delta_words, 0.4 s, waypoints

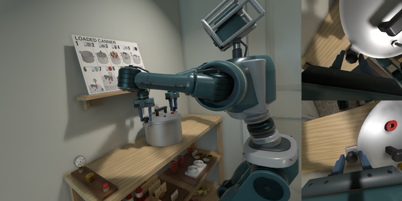R 142 217 1092, 1 100 0, -67 1 -75, 42. L -53 219 877, 0 100 -1, 97 0 -23, 43. Base. Camera 397, -2 13 99, 99 12 0

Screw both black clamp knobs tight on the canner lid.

R left 1 tipaway 0 close 42 L right 0 tipaway 0 close 42 B500500500
